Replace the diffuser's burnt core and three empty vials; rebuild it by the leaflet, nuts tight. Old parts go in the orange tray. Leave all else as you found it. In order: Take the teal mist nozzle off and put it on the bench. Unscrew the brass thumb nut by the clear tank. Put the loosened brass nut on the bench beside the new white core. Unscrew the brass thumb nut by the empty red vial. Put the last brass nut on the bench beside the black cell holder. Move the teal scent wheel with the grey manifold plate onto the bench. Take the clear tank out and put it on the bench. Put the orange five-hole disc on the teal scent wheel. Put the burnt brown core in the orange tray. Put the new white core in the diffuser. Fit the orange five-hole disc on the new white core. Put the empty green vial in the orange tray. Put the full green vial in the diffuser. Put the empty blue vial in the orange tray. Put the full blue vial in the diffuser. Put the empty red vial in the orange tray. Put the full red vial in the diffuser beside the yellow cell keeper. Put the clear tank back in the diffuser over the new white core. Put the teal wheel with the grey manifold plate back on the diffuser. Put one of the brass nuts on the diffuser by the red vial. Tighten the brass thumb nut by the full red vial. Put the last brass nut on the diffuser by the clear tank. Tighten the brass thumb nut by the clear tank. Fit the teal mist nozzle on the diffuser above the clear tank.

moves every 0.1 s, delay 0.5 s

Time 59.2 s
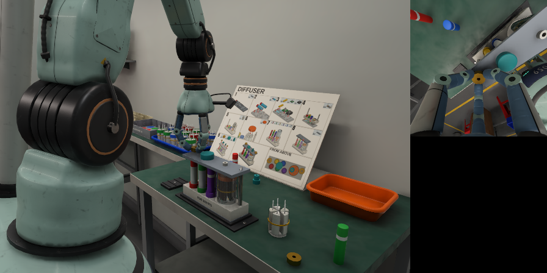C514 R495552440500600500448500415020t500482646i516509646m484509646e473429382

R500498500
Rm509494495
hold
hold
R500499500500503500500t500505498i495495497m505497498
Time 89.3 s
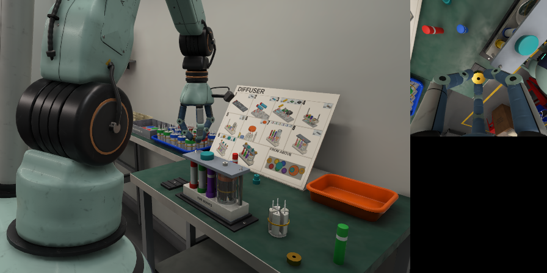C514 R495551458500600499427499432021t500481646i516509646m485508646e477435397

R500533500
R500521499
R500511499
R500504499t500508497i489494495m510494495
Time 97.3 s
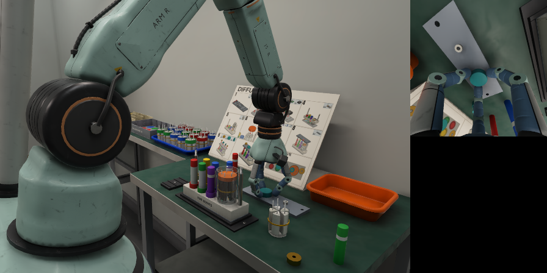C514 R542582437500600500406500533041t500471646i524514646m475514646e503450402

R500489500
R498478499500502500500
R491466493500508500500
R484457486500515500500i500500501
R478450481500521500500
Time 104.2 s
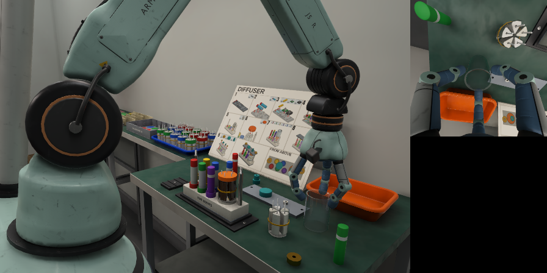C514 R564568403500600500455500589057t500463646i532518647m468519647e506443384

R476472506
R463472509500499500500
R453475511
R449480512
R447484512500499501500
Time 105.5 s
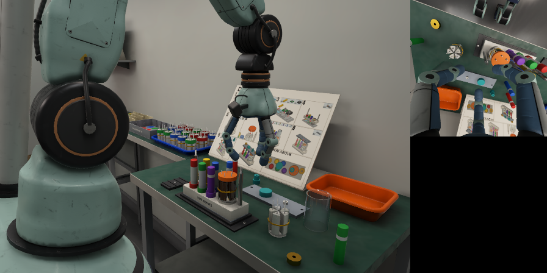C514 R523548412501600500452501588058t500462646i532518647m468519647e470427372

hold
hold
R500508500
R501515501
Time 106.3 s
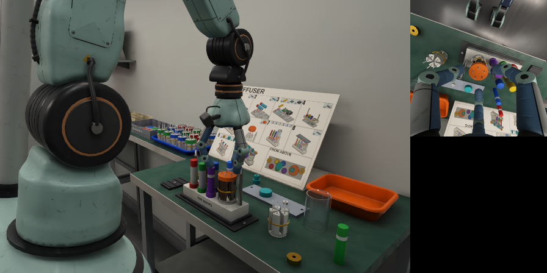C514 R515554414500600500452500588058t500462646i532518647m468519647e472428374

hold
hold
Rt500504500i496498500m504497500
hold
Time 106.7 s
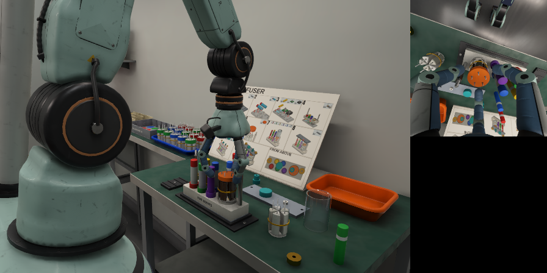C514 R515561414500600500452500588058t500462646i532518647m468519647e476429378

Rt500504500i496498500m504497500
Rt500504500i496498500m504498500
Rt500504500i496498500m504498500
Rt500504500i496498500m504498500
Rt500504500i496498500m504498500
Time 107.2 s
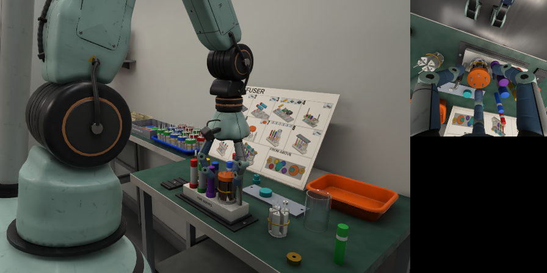C514 R515561414500600500452500588055t500464646i531517647m470517647e476429378

Rt500504500i496498500m504498500
Rt500499500i499500500m501500500
Rt500503499i494497498m506497498
Rt500508497i489494495m511494495
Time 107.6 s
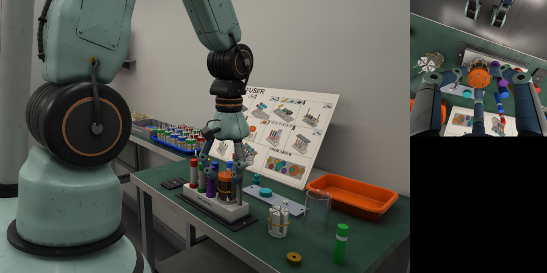C514 R515561414500600500452500588044t500469646i526515647m474515647e476429378

Rt500511496i486492494m515492494
R500495500m514492494
R500485500
R505476505
R515472513
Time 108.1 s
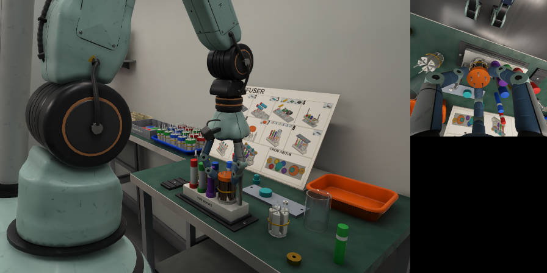C514 R515561414500600500452500588039t500472646i524514646m477513647e476429378

R527483522500501500500
R537506530
R542523535500501500500
R544528537500502500500
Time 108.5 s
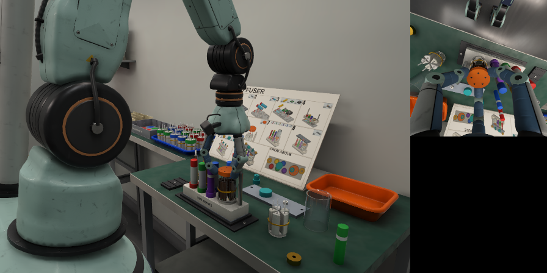C514 R515555415500600500452500588038t500472646i523513646m477513646e473428375

R537532531
R526539521
R515541512
R506538505
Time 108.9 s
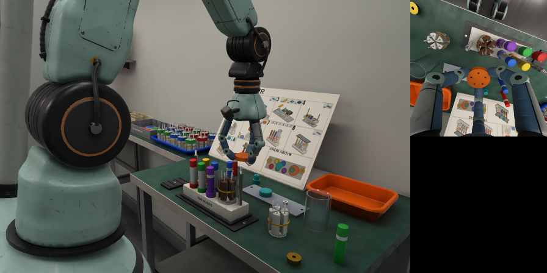C514 R530555427500600500453500588038t500472646i523513646m477513646e483433385

R501528501
R499518499
R499509499
R500503500
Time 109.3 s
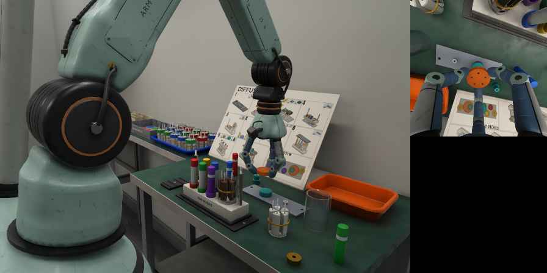C514 R542571437499600499454500589038t500472646i523513646m477513646e498444398

hold
R500501500
hold
R500501500500501500500
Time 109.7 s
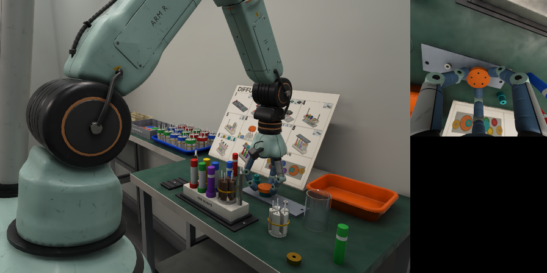C514 R542579437500600500454500589038t500472646i523513646m477513646e502448401

Rt500507498i490494496m510494496
Rt500502499i497498499m503498499
R500500500t500499500i501501500m499500500
Rt500497500i503502500m497502500
Rt500496500i503502500m497502500
hold
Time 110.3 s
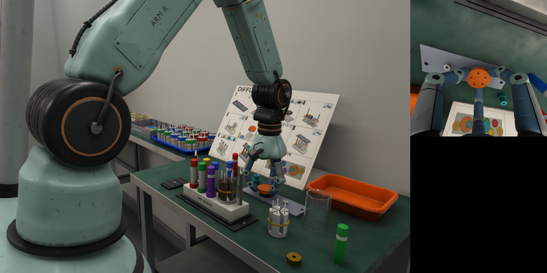C514 R542580437500600500455500589039t500472646i524513646m477513646e502448401

Rt500499500i502501500m497502500
Rt500499500i502501500
R500499500m498501500
R500490500i501501500
R499480499
R494470495
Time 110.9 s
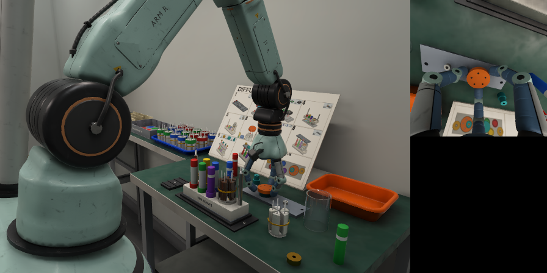C514 R542580437500600500455500589047t500468646i528516646m473516646e502448401

R487465489500499500500
R476461481
R467459474500499500500
R463460470500498501500
R462464468499498501500
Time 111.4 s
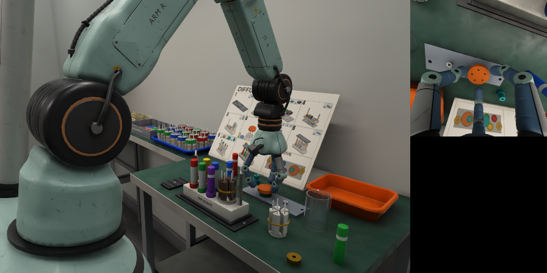C514 R542574437500600500455500589050t500467646i529517646m472516646e498444398

R462479468
R465497471499499501500
R479510482
R492516493
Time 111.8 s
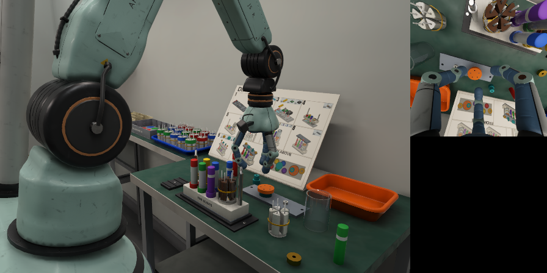C514 R531556428501600501454500589050t500467646i529517646m471516646e482432383

R499512499
hold
hold
hold
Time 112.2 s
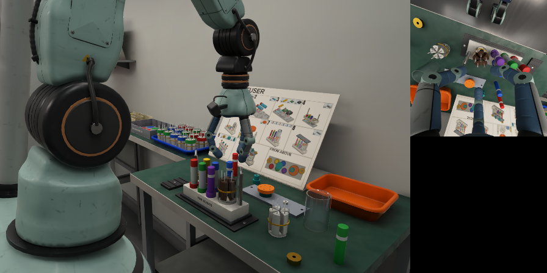C514 R515550415501600500452500588050t500467646i529517646m471516646e469427372

R500507500
R500514500
R500517500
R500518500
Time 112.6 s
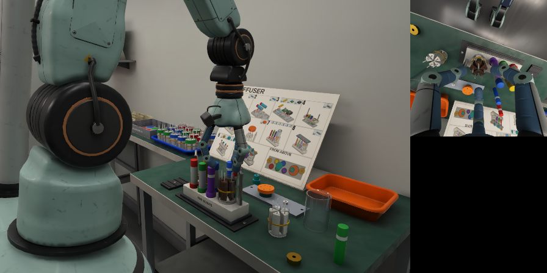C514 R515554414500600500452500588050t500467646i529517646m471516646e471427374

R500516500
R500513500
R500507500
hold
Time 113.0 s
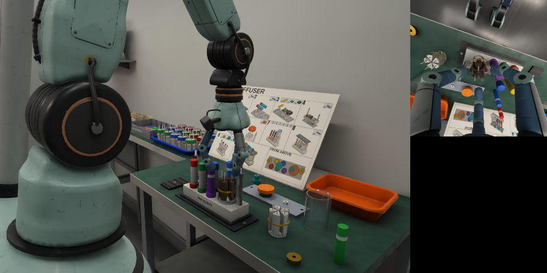C514 R515558414500600500452500588050t500467646i529517646m471516646e474429377

hold
Rt500504500i496498500m504498500
hold
Ri496498500m504498500
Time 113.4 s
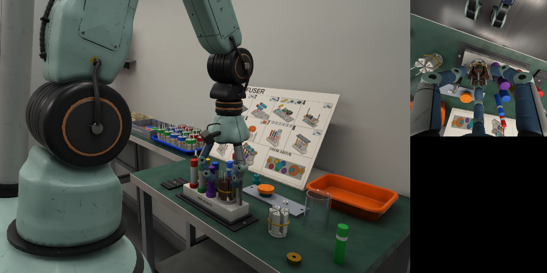C514 R515564414500600500452500588050t500467646i529517646m471516646e478430380

Rt500503500i496498500m504498500
Rt500503500i496498500m504498500
Rt500501501i499499500m499500500
Rt500502499i495497498m505497498
Rt500507498i490494496m511494496
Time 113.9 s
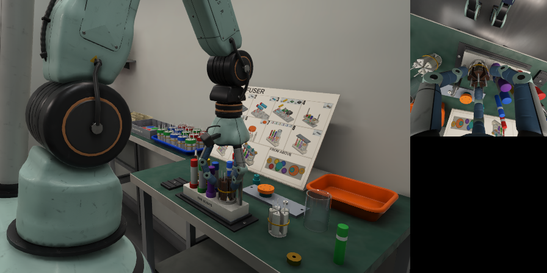C514 R515564414500600500452500588043t500470646i526515646m474515646e478430380

R500499500t500510496i487492494m515491494
R500491500m514492494
R500479500t500510496
R500465500
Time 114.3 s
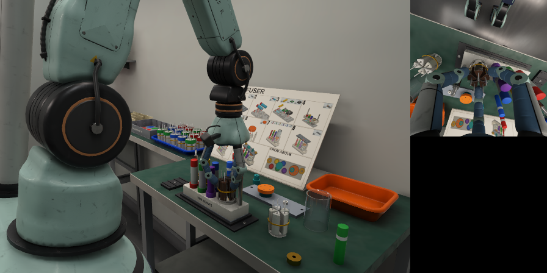C514 R515564414500600500452500588041t500471647i524514647m475514647e478430380

R502455501
R511449504
R523451507
R539465511
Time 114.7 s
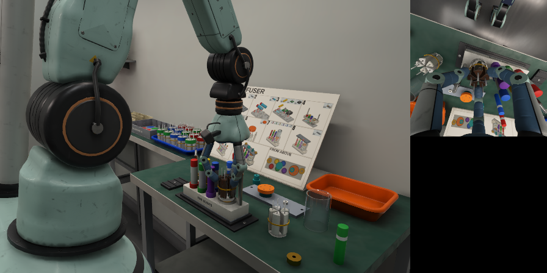C514 R515560414500600500452500588038t500472646i523513646m477513646e475429377

R552481514500501500500
R557497516
R558507516
R557516515
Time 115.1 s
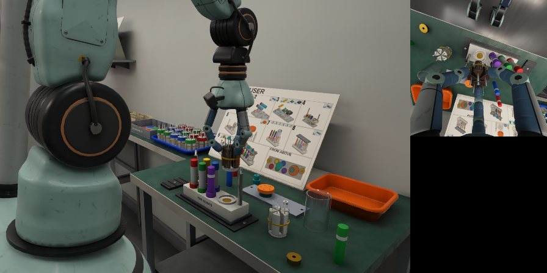C514 R519539415500600500452500588038t500472646i523513646m477513646e466426369

R555522515500501499500
R555525515
R555525515
R554525514500501499500
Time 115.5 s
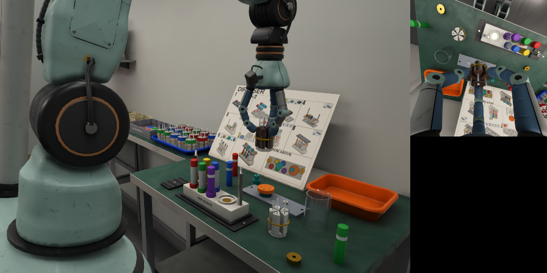C514 R542535422499600500453500588038t500472646i523513646m477513646e480430379

R553525514
R547527513
R537528510
R521525505
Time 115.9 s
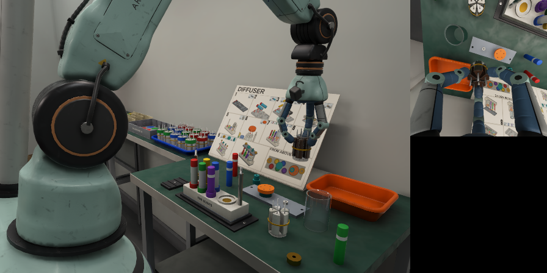C514 R566545428499600500454500589038t500472646i523513646m477513646e500442390

R507520502
R500511501
R500504501501501499500
R500501500
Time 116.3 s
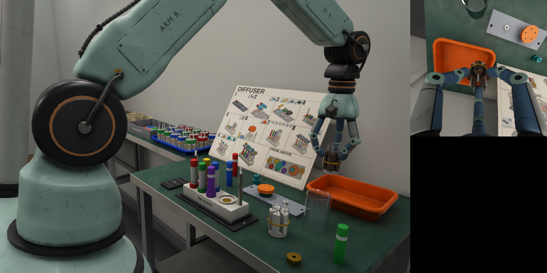C514 R586556434499600499454500589038t500472646i523513646m477513646e517457397

hold
R500501500
R500509499
R500518498i487494495m512492494
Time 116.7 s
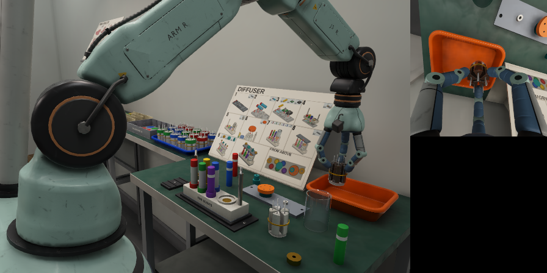C514 R588561435500600500455500589038t500472646i523513646m477513646e519460398

R500522498
R500522498
R500517499
R500510500
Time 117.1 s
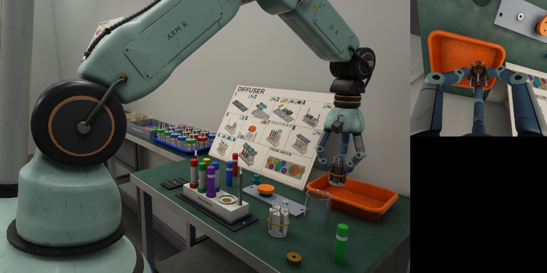C514 R587563434500600500455500589038t500472646i523513646m477513646e519461398

R499504500
hold
hold
hold
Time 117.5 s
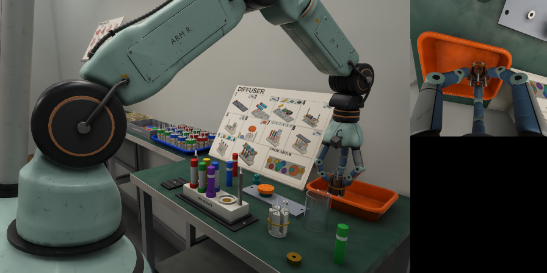C514 R588572434500600500455500589038t500473646i523514646m477513646e522464399

Rt500505499i494496498m507496498
Rt500499500i499500500m501500500
Rt500498500i502501500m498501500
Rt500496500i503502500m497502500
Ri503502500
Rt500499500
hold
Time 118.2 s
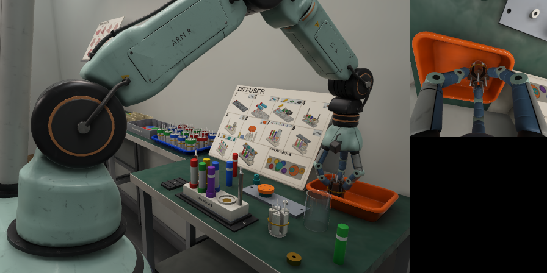C514 R587573434500600500455500589040t500471646i524514646m476514646e522464399

Rt500499500i502501500m499501500
R500495500m498501500
R500487500
R500478499t500499500
R498472498i501500500
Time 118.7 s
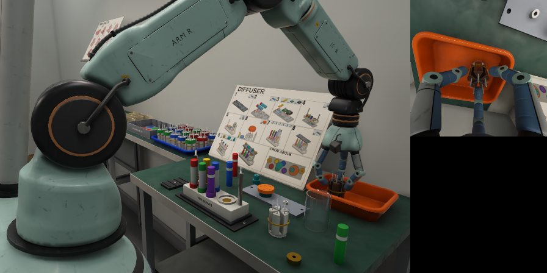C514 R587573434500600500455500589046t500469646i527516646m473515646e522465399

R489475491500499500500
R474485479
R462493469500499500500
R457496464499498500500
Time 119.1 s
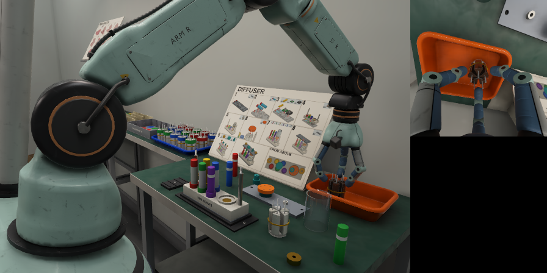C514 R587568433500600500455500589050t500467646i528517646m471516646e520462398

R455497463
R454497463499498501500
R454497463
R455497462500499501500
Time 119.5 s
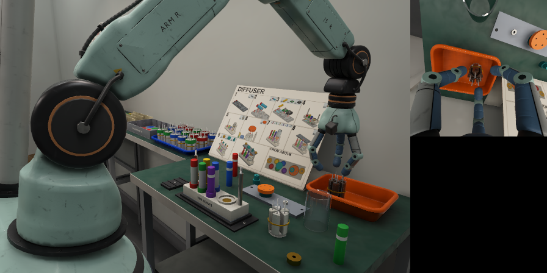C514 R577560425501600501454500589050t500467646i529517646m471516646e511450393

R458499465500498501500
R462502469
R473507478499499501500
R488513490
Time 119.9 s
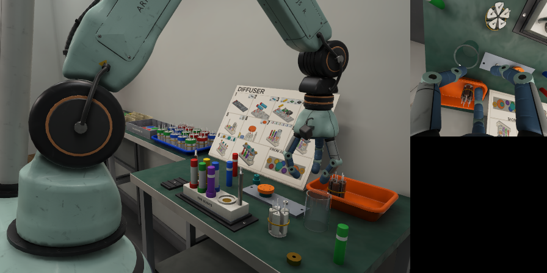C514 R558559409501600500452500588050t500467646i529517646m471516646e498438384

R498513497
R500507500
hold
hold
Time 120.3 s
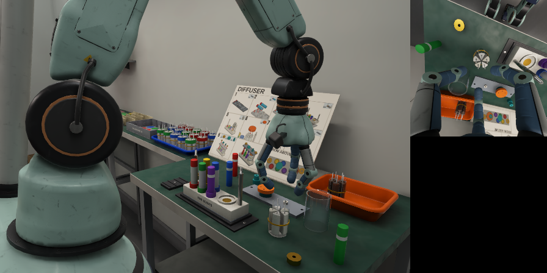C514 R542560396500600501450499587050t500467646i529517646m471516646e487432378

hold
R500506500
R500513500
R500517500500501500500
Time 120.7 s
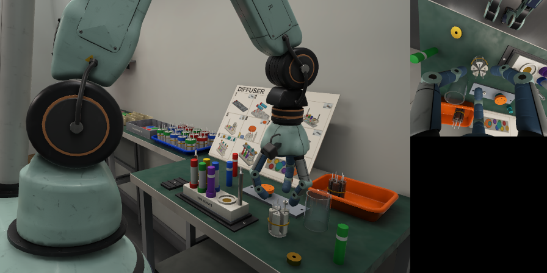C514 R541564395500600500450500586050t500467646i529517646m471516646e489433379

R500517501
R500515501500501499500
R500512500
R500507500
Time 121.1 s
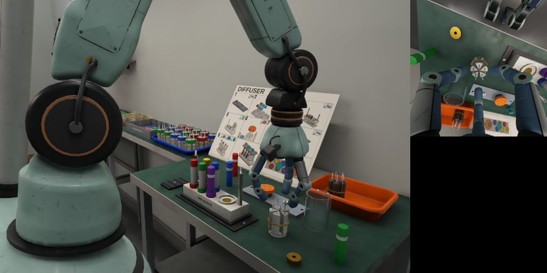C514 R541566395500600500450500586050t500467646i529517646m471516646e491434380

hold
hold
hold
Rt500504500i496498500m504498500
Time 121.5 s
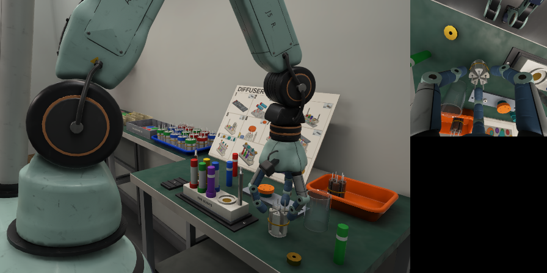C514 R541573395500600500451500587050t500467646i529517646m471516646e496437382

hold
Rt500504500i496498500m504498500
Rt500504500i496498500m504498500
Rt500504500i496498500m504498500
Rt500504500i501500500m500501500
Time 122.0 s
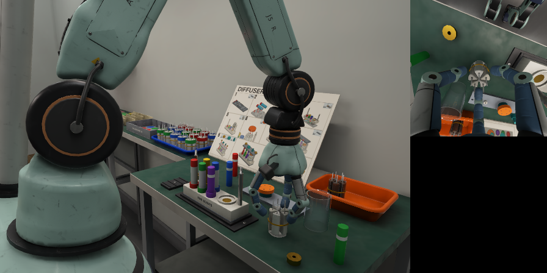C514 R541573395500600500451500587049t500468646i528516646m472516646e497437382

Rt500502499i496498498m504498498
Rt500505498i491494496m510494496
Rt500509496i485491494m515491494
Rt500510496
R500495500i486493495m513493495
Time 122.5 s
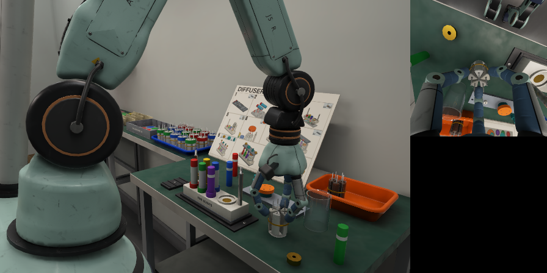C514 R541573395500600500451500587040t500473646i525514647m475514647e497437382

R500485500
R499471500
R499458501
R495448504
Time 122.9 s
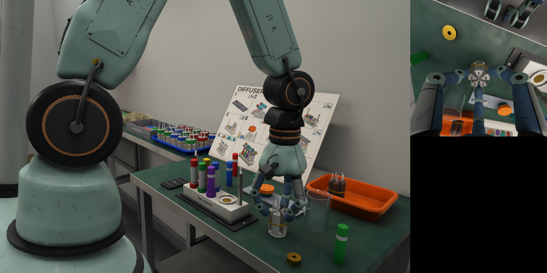C514 R541573395500600500451500587038t500473646i524513646m477513646e497437382

R488445509500500501500
R478449516
R468456523
R460468529
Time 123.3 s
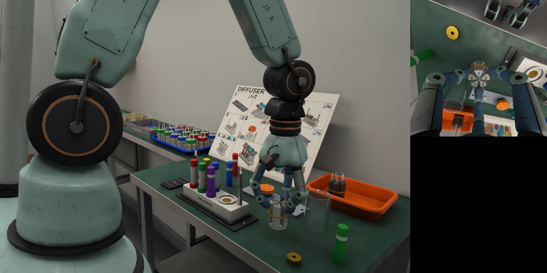C514 R541564395501600500451500587038t500474646i524514646m476513646e487432378

R455480532500501501500
R460502528
R473532519
R486550511
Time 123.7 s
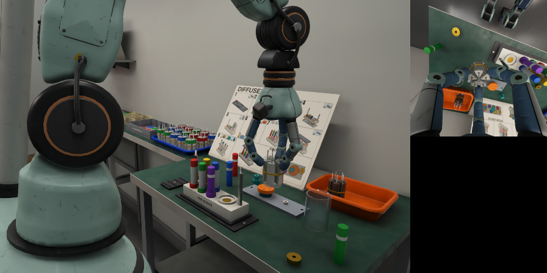C514 R534542400501600500451500587038t500474646i524514646m476513646e468427371

R495553504
R498544501
R499532500
R499518499
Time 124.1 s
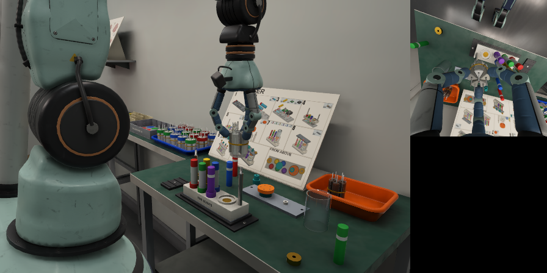C514 R517538412501600499452501588038t500474646i524514646m476513646e464426367

hold
hold
R500500500
R500501500
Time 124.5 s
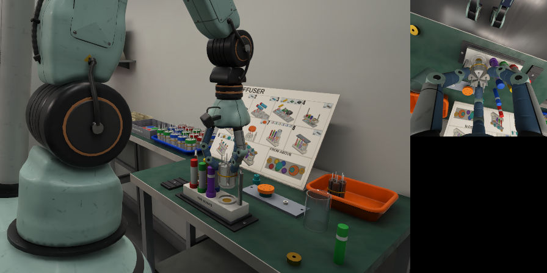C514 R515558414500600499452500588038t500474646i524514646m476513646e475429377

R500502500
R501503500
R501504501
R501504501500501500500
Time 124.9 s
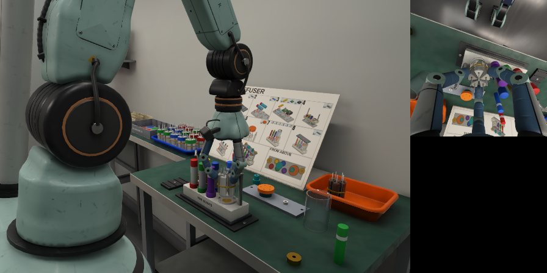C514 R514561414500600500452500588038t500474646i524514646m476513646e476429378

R501504500
R500504500
R500504500
R500504500
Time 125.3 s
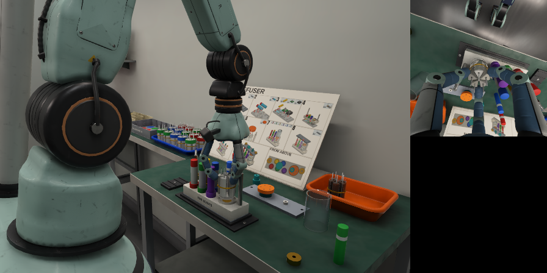C514 R515562414500600500452500588038t500474646i524514646m476513646e477430379

R500504500
R500500500
hold
hold
